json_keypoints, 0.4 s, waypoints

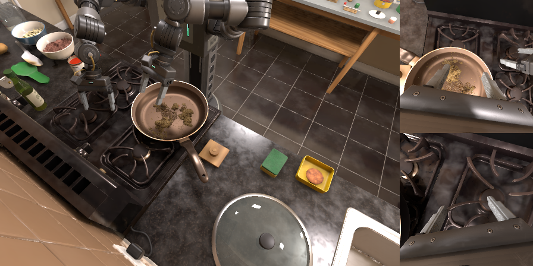R 709 31 63, 39 25 -89, 53 -85 0, 95. L 617 246 180, 53 -8 -84, -15 -99 0, 75. Camera 963 651 743, -46 -26 -85, -53 84 3
{"right": {"points": [661.5, 1.5, 169.4, 678.1, 79.7, 63.1, 738.9, -17.7, 63.0]}, "left": {"points": [552.6, 255.7, 281.0, 609.5, 199.5, 179.8, 623.9, 292.9, 180.2]}}

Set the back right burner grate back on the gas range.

{"right": {"points": [658.2, 1.4, 142.9, 679.8, 72.3, 36.1, 732.6, -12.6, 37.2]}, "left": {"points": [551.6, 255.7, 281.2, 608.6, 199.6, 180.1, 623.0, 293.0, 180.5]}}
